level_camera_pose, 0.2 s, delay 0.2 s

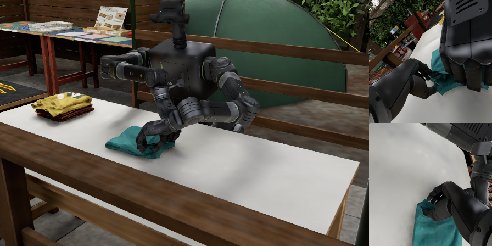R -47 556 1298, -10 99 6, 58 11 -81, 23, tips 15 28 125, 21 66 125, 4 66 125, -13 67 122, -28 69 109. L -114 558 1188, -22 96 14, 94 25 -22, 23, tips 15 -28 124, 21 -66 125, 4 -66 125, -13 -67 122, -28 -69 109. Base. Camera 600, 0 36 93, 100 -1 0
R488639575490599506558511419023t500500500i500500500m500500500r500500500l500500500 L471640547478596514594525478023t500500500i500500500m500500500r500500500l500500500 B500500500

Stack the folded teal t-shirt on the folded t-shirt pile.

R490636574492600505554508416028t500497500i500502500m500503500r500502500l500502500 L474637545482598512595520474029t500504500i500497500m500498500r500497500l500497500
